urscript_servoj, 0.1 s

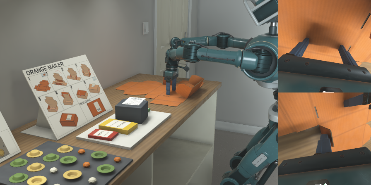R joints 93 23 -96 54 -65 78 -153, 608 -123 62, -1 37 -93, 0 93 37, 0. L joints 96 12 -106 70 -80 78 -123, 539 45 15, 1 0 -100, -2 100 0, 90. Torso joints 358. Base. Camera -133 1888 548, 41 -87 -27, -90 -43 0
servoj([1.6215, 0.4061, -1.6801, 0.9357, -1.1400, 1.3539, -2.6633]) # right
rq_move(255) # right
servoj([1.6688, 0.2179, -1.8414, 1.2190, -1.3979, 1.3681, -2.1488]) # left
rq_move(47) # left
set_torso([0.358])
set_base([0.000, 0.000, 0.0000])

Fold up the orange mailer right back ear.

servoj([1.6415, 0.3081, -1.7529, 0.8873, -1.1377, 1.3385, -2.6208]) # right
rq_move(253) # right
servoj([1.6524, 0.2143, -1.8482, 1.2120, -1.4012, 1.3557, -2.1534]) # left
rq_move(46) # left
set_torso([0.355])
set_base([0.000, 0.000, -0.0002])
